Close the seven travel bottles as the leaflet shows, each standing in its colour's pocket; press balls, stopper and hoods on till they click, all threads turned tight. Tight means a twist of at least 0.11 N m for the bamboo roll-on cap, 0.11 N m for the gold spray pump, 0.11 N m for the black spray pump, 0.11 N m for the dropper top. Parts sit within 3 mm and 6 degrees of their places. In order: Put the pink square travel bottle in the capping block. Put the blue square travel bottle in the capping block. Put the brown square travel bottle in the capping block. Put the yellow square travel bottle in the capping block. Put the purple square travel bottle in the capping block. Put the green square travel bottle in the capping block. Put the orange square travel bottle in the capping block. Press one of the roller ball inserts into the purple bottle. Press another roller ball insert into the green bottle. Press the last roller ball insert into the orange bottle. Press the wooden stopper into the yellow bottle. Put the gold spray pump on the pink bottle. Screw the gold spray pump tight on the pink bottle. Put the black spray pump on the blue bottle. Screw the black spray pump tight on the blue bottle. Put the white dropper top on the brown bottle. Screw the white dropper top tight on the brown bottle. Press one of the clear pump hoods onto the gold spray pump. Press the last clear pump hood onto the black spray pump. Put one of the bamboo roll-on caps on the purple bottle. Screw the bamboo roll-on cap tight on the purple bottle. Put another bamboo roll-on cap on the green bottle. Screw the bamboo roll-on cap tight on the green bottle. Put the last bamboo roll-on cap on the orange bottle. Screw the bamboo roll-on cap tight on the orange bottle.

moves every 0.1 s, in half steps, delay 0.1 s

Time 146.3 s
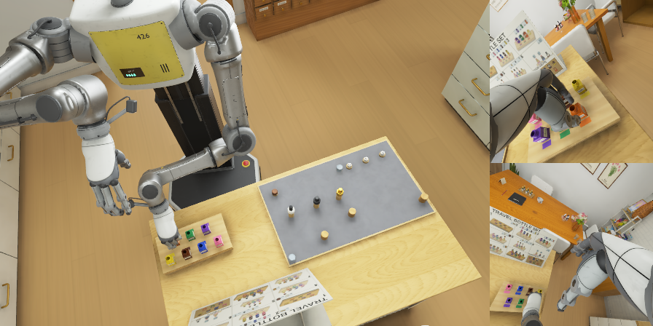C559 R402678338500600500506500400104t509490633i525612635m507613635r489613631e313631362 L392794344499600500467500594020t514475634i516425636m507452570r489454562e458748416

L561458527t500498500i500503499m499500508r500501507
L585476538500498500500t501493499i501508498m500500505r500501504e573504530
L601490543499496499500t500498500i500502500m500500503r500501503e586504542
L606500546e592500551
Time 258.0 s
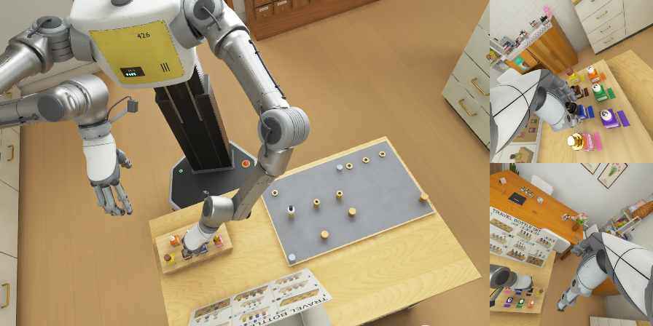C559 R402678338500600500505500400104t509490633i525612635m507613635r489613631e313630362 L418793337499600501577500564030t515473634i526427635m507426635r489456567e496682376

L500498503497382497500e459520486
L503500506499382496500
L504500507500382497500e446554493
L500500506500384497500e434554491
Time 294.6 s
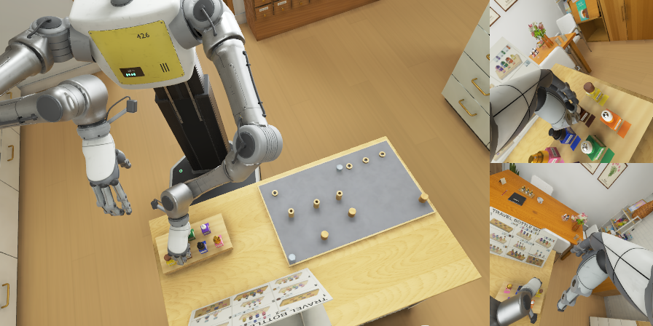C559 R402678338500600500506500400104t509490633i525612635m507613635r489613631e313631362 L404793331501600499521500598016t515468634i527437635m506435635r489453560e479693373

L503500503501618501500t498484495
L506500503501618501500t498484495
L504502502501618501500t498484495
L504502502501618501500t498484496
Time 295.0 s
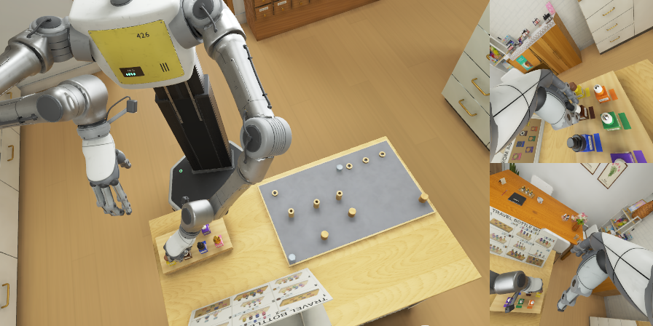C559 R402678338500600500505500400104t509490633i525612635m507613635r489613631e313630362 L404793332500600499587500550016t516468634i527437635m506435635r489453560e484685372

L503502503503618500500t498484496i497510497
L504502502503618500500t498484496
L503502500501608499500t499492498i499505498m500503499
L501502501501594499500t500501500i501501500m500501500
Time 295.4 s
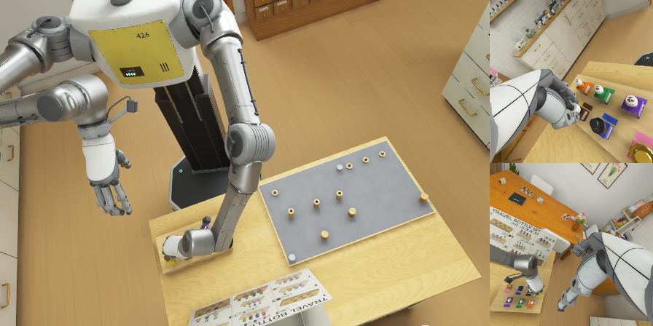C559 R402678338500600500506500400104t509490633i525612635m507613635r489613631e313630362 L404793332499600500595501470016t516468634i526436636m506435635r489453560e474686369

L501500501501550499500i501500500m500500499
L503500503501486499500t500501500m500499500
L503500503500432497500t500501500i500500499
L504500504500402500500i499499499m500499500
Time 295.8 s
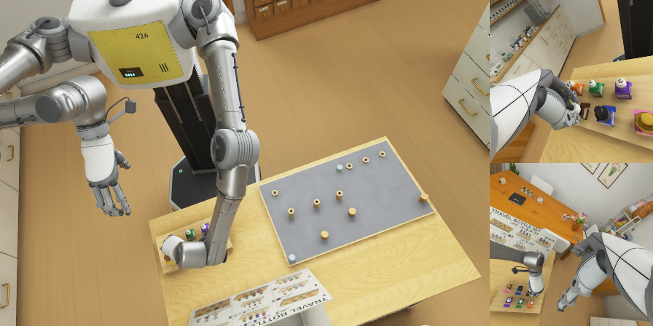C559 R401678338500600500506500400104t509490633i525612635m507613635r489613631e313630362 L404793332500600500589500454020t515470634i527435636m506433635r489453560e465689368

L503496503499388501500t499504500i499496500m500496500
L501496504499384501500i500496500
L499494501499382501500t500502500
L497496503499382501500t500499500m500499500r500501501
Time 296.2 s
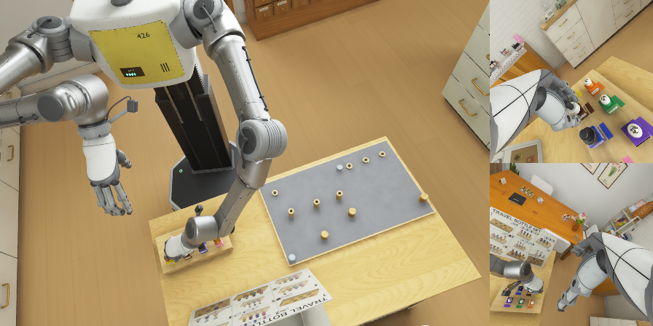C559 R402678338500600500506500400104t509490633i525612635m507613635r489613631e313630362 L404793332500600501596499530027t515474634i527431635m506430635r489453560e481685371

L500498503497382500500t500498500i500497500m500498500r500502505
L500498506497382500500t500498500i499497500r500503507e483530502
L501498504499382499500r500502507
L498498504499384499500i499499500r500501505e448550500
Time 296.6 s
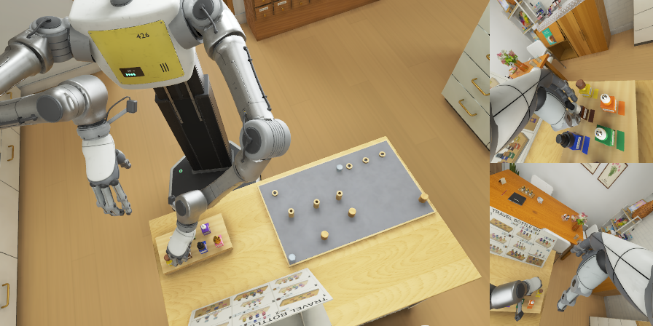C559 R402678338500600500505500400104t509490633i525612635m507613635r489613631e313630362 L404793332499600501541500591028t515472634i526428635m506428635r489456567e484687372

L498500504499382499500r500500503
L497498503499382496500r500500502e422562505
L498498504499390496500t501497500i500503500m500503500
L497498506499406496500t501495500i500504500m500505500e426546506
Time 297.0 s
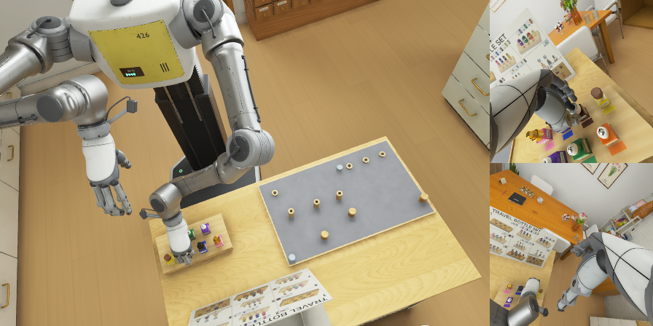C559 R402678338500600500506500400104t509490633i525612635m507613635r489613631e313630362 L404793331498600501461499592027t515471634i526428635m506428635r489456571e473698373

L500500506500434497500i500504500
L500498503500468497500t501496500i500504500m500505500
Lt500501500i500499500m500505500
Lt500499500i500501500m501500500
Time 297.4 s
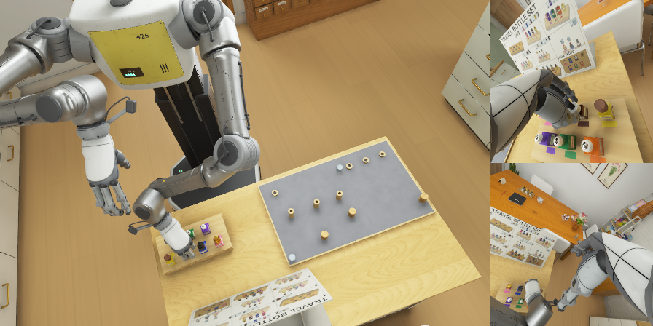C559 R402678338500600500506500400104t509490633i525612635m507613635r489613631e313631362 L404793332499600500429499570020t515468634i526432636m506433636r489456571e463705375

Lt501492498i499503499m500502498r500500499
L500498503499518499500t501488497i499505499m500503498r500500497
L500498503499546499500t501491498
L501498501500576500500t501490497i499506498m500504498r500500497e547460489
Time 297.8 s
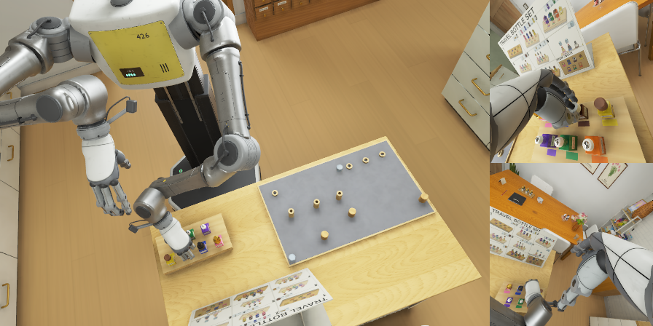C559 R402678338500600500506500400104t509490633i525612635m507613635r489613631e313631362 L404793332500600500435500576018t516467634i525432636m507433635r489456569e464705374

L503498500500598500500t501489497i499507498m500505498r500500497
L503498500501612501500t501487496i499507498m500506498r500500497e570440492
L501496501501618501500t501486496i499508498r500499497
L500498503501620501500t501484495i499509497m499507497r500499497e558444498
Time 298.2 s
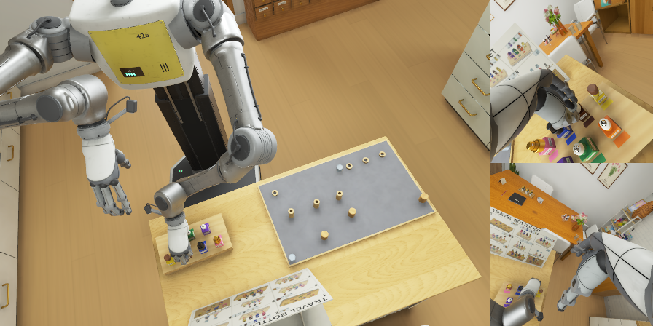C559 R402678338500600500506500400104t509490633i525612635m507613635r489613631e313630362 L404793332501600500500500600017t516466634i525432635m507434635r489456565e475695372

L500498503500618503500t501484495r500499497
L503496503503618503500t501484495r500499497
L503496503503618503500t501484496m500506498
L501496501503618503500t501484496r500499499
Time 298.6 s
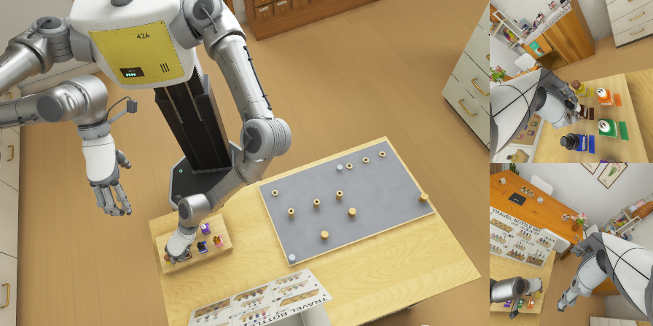C559 R402678338500600500505500400104t509490633i525612635m507613635r489613631e313631362 L404793332501600500574499567016t516466634i526433635m506434634r489455561e484686372

L501498501501618501500t501484495r500499499
L500498503501618501500t501485495e441522487
L500496503503618500500t501485495
L500496503503608500500t500492498i499504499m500503499
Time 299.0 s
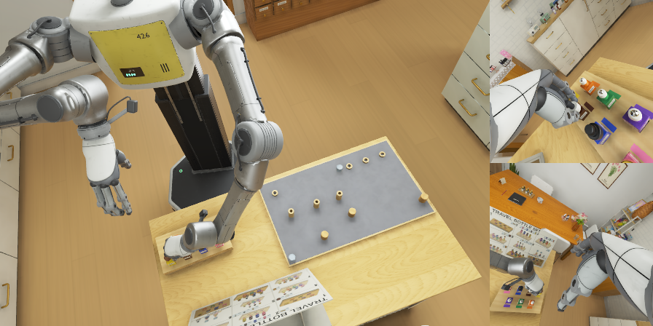C559 R402678338500600500505500400104t509490633i525612635m507613635r489613631e313630362 L404793332500600499599500490016t516466634i526432635m506434635r489454560e479685370

L499496501501594499500t500500501i500501500m500501500
L499496501501550499500t500501500i500499500m500499500
L500496503501488499500
L501498504501432499500t500500499i500499500m500499500
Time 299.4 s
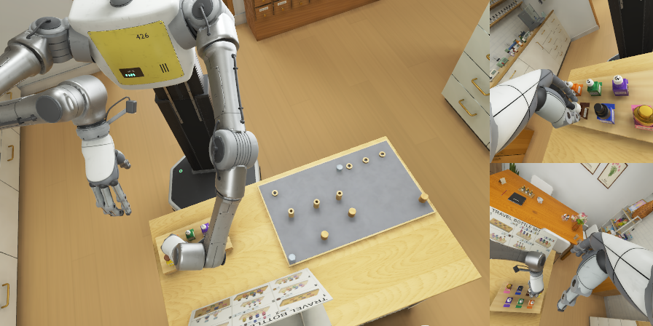C559 R401678338500600500506500400104t509490633i525612635m507613635r489613631e313630362 L404793331500600500582500443020t515468635i526431635m506433635r489454560e463690368

L501496504500400500500t500501500i500499500m500499500
L503496503500388500500t499503500i500496500m500496500
L500496503499382501500i500497500
L499496501499380501500i500499500
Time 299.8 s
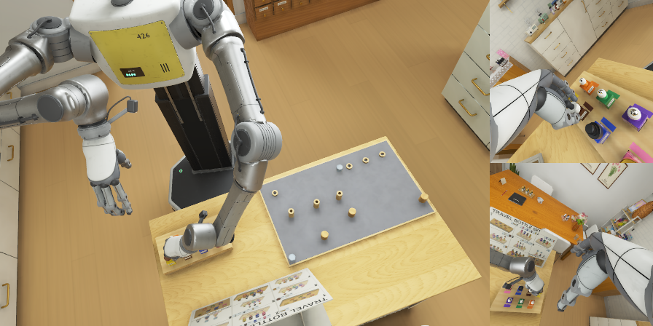C559 R402678338500600500506500400104t509490633i525612635m507613635r489613631e313630362 L404793332501600501600499509025t515470634i526428635m506430635r489454560e478686370

L497496503497382503500m500499500r500502504
L499496501499382501500r500501506
L500498503497382500500m501499500r500501507
L500498503499382499500r500501506
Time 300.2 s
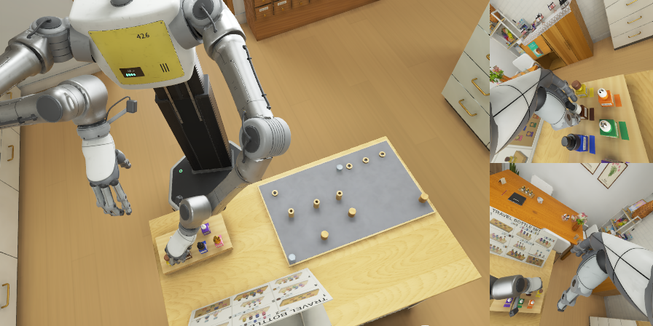C559 R402678338500600500505500400104t509490633i525612635m507613635r489613631e313630362 L404793331499600501559499580027t515471634i526428635m506428635r489455565e484684372

L500498506499382499500r500501505e448552500
L498498504497384497500i499499500r500501503
L498498504499384496500e422558502
L498500507500390497500t501496500i500504500m500504500
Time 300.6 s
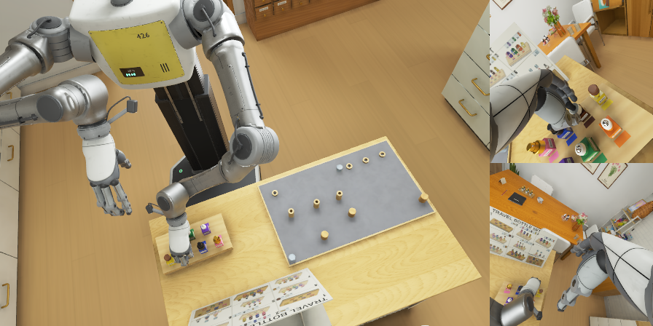C559 R402678338500600500506500400104t509490633i525612635m507613635r489613631e313630362 L404793331498600500481499598027t515471634i525427635m507427635r489457571e476694372

L497498506499406496500t501495500m500505500e428548508
L498498504499434496500t501495500i500505500m500505500
L500498503500468497500t500501500i500505500m500505500
Lt500501500i500501500m500505500
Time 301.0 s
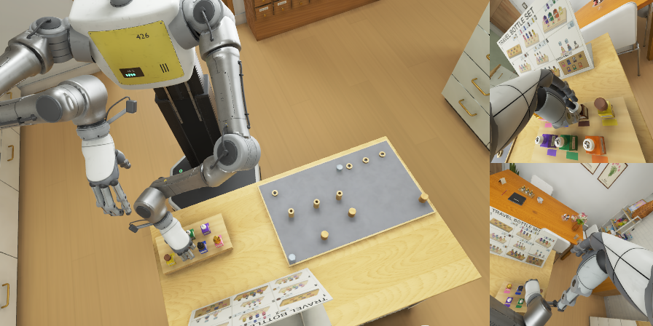C559 R402678338500600500506500400104t509490633i525612635m507613635r489613631e313631362 L404793332499600500430499572020t515468635i526431636m507433635r489457571e464703374

L500498503m500505500
L500498503499500499500t501495499i499503499m500501499
Lt501489498i499506499m499503498r500500498
Lt501488497i499506499m499504498r500500497
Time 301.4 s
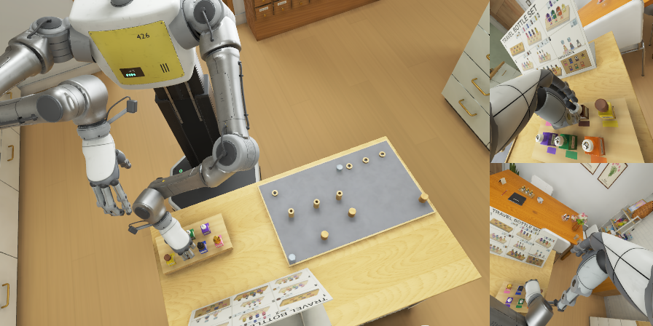C559 R402678338500600500506500400104t509490633i525612635m507613635r489613631e313631362 L404793332500600500429500571019t515469635i526433636m507435635r489457571e463704374

L500498500500516500500t501487496i499507498m500505498r500500497
L500498500500544500500t501488497i499508498r500500497e526476492
L500498500500576500500t501487497i499509497m500506498r500500497
L501498501500600500500t501486496i498510497r500500497e563448491
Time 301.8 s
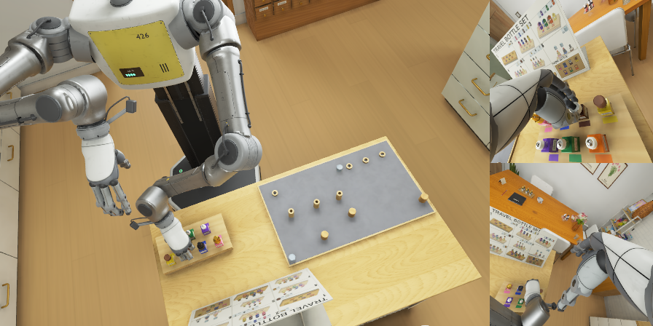C559 R402678338500600500506500400104t509490633i525612635m507613635r489613631e313631362 L404793332500600500445500583016t516467634i526433636m507436635r489457567e465702373

L503500503501614501500t501484496i498510497r500499497
L503500503501616501500t501482494m500506497r500499497e569444498
L501498504500618503500t501482494i498511496r500499497e555448497
L500498503500618503500t501482494
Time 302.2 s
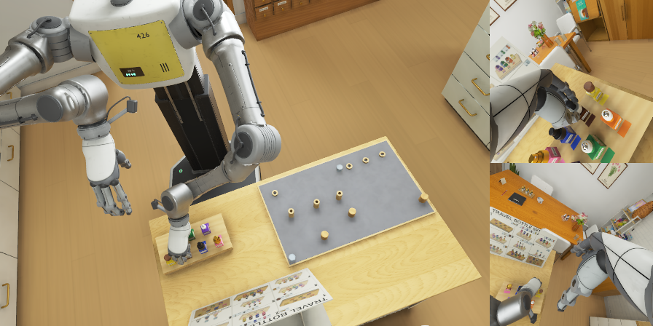C559 R402678338500600500506500400104t509490633i525612635m507613635r489613631e313630362 L404793332501600500521500598015t516467634i526433636m507437635r489456563e478691372

L500500503501618501500t501483495r500499498
L501500504503618503500t501483495r500498499
L501500504504618502500t501483495
L501500504503618500500t501483495
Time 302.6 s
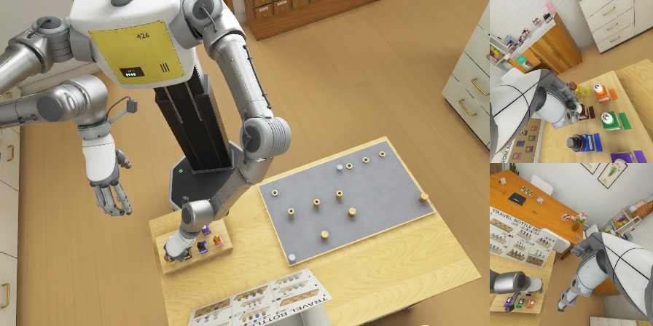C559 R402678338500600500505500400104t509490633i525612635m507613635r489613631e313630362 L404793332500600499587500550016t516467634i526434636m507437635r489454560e484684372

L500500503501618501500t501482495
L501500501501618501500t501482495
L501500501503608500500t500491498i499506499m500503499
L500500503503592497500t500501500i500501500m500501500
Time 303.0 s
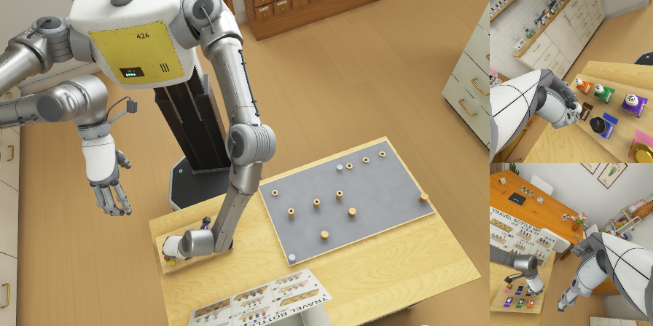C559 R402678338500600500505500400104t509490633i525612635m507613635r489613631e313630362 L404793332500600499595500469016t516467634i526433636m507437635r489453561e475687369

Li500499500m500499500
L501498504501488499500
L503498503500434500500t500500499i500499500m500498500
L503498503500400500500i500499500
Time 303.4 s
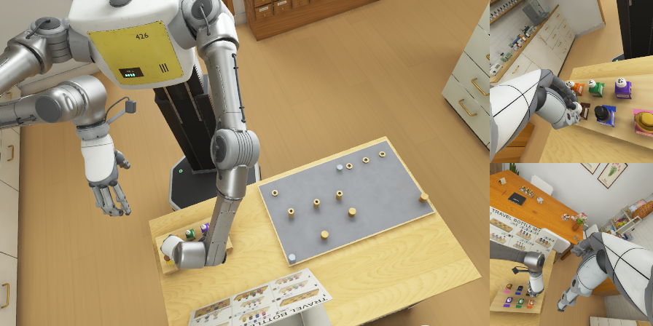C559 R401678338500600500506500400104t509490633i525612635m507613635r489613631e313630362 L404793331500600500588500453019t515469634i526432636m507436635r489453561e465690368

L501498504499386501500t499504500i500495500m500495500
L500496503499382501500m500492500r500502505
L500496503499382501500r500503507
L497496503499382501500t500499500m500497500r500503507
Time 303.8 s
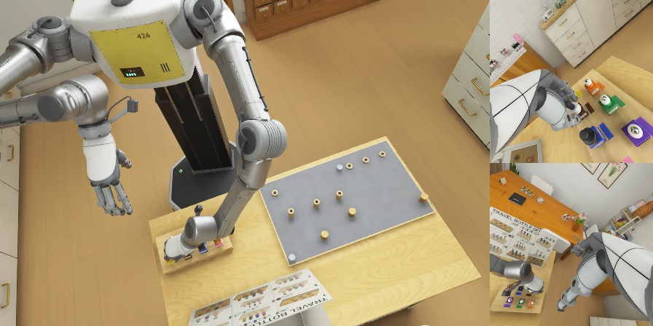C559 R402678338500600500506500400104t509490633i525612635m507613635r489613631e313630362 L404793332501600501596499530029t515473634i526427636m507428635r489455564e481685371

L497496503499380501500r500501505
L500496503497382500500r500500503
L500498503497382500500r500500502e462536497
L500500506499382499500
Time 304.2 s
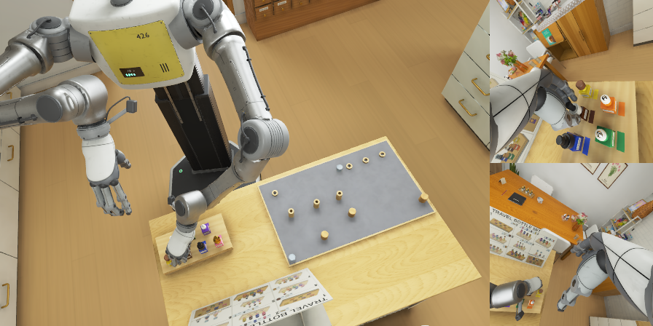C559 R402678338500600500506500400104t509490633i525612635m507613635r489613631e313630362 L404793332499600501542499591029t515472634i526427636m507427635r489457570e483686372

L497498503497382497500r500500501e431554499
L498498504499382496500
L498498504499392496500t501497500i500505499m500503500e422554505
L498500507500406497500t501495500i500507499m500504500
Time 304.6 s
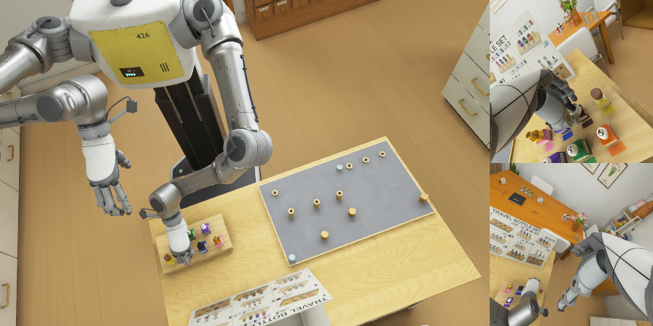C559 R402678338500600500506500400104t509490633i525612635m507613635r489613631e313630362 L404793331498600500461499592028t515471634i526427636m507427635r489457571e472696372

L498498504500434497500i500506500m500504500
L500498503500466497500t501496500i500504500m500504500
Lt500501500i500499500m500504500
Lm500505500
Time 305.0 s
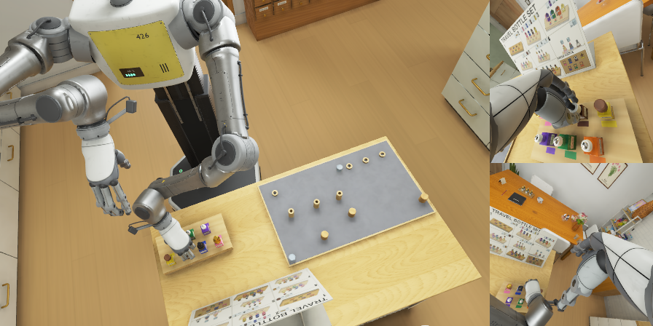C559 R402678338500600500506500400104t509490633i525612635m507613635r489613631e313631362 L404793332499600500429499570019t515468635i526433636m507432635r489457571e463703373

L500498503t501495499i499503500m500501500
L500498503499516499500t501487497i499507499m499502499r500499498e504488496
L499500501500546500500t501488497m499502498r500500497
L500500500500576500500t501488497i499507498m500504498r500500497e546462490
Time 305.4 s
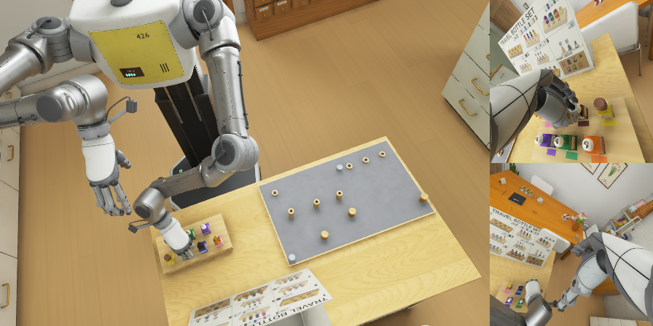C559 R402678338500600500506500400104t509490633i525612635m507613635r489613631e313630362 L404793332500600500435500576018t516467634i526433636m507433635r489456570e463703373

L501498501500600500500t501487497m500505498r500500497
L503498503500614500500t501486496i498508497m500506498r500500497e571444494
L503500503501618501500t501484495i498509497m500507497r500500497e565446496
L501500501501618501500t501484495r500499497e558450500
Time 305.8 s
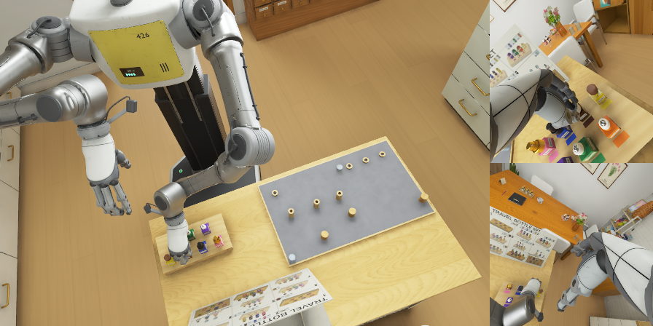C559 R402678338500600500506500400104t509490633i525612635m507613635r489613631e313631362 L404793332501600500500500600017t516466634i526434636m507433635r489456566e474693371

L501500501501618501500t501483495i499509497r500499497
L501500501503618503500t501483495r500499497
L503500503503618503500t501483495r500499497
L503500503503616503500t501483495
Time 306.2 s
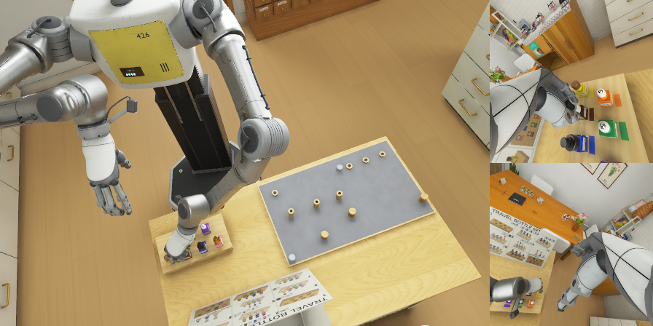C559 R402678338500600500506500400104t509490633i525612635m507613635r489613631e313630362 L404793332501600500575499567016t516466634i526434635m507434635r489455562e483685371

L500500503501616501500t501483495r500499499e472524496
L499500501501618501500t501483495
L501502501503618500500t501483495
L500500503503610500500t500491498i499504499m500503499
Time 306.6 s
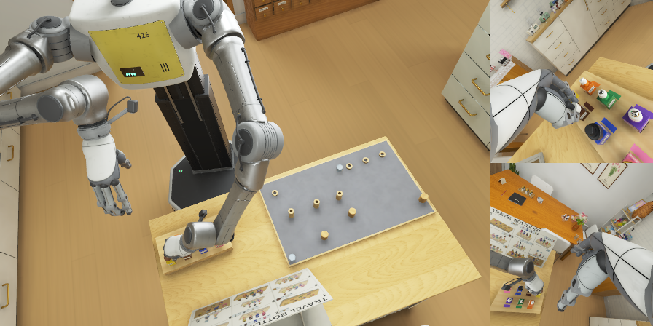C559 R402678338500600500505500400104t509490633i525612635m507613635r489613631e313630362 L404793332500600499599500489016t516466634i526434635m507434635r489454560e479687371

L500500503503594500500t500501500i500501500m500501500
L500500503501548499500i500499500m500499500
L500500503501486499500t500501500
L501500504501434499500i500499500m500499500
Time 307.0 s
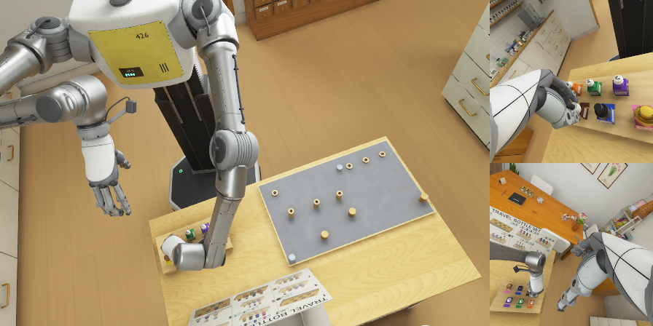C559 R401678338500600500506500400104t509490633i525612635m507613635r489613631e313630362 L404794331500600500582500443019t515468634i526433636m507433635r489454560e463692369

L501498504500402500500t500501500i500499500m500499500
L503496503499386501500t499504500i500496500m500496500
L500496503499380501500m500496500
L499496501499382501500t500502500i500497500r500501502
